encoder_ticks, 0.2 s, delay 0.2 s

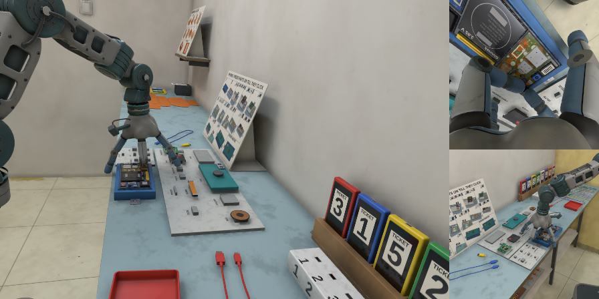R joints 59 -81 21 102 7 52 -53, 535 -20 26, 10 -4 -99, 36 93 0, 5, tips 0 -12 128, 101 0 154, 0 13 128, -98 0 156. Torso joints 430. Camera 178 -834 389, 60 74 -31, 80 -60 11
2721,1130,2288,3213,2127,2634,1443,5,0,-12,128,101,0,154,0,13,128,-98,0,156,430

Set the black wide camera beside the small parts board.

2716,1134,2272,3206,2131,2659,1439,0,0,-9,125,98,0,155,0,7,123,-97,0,156,430
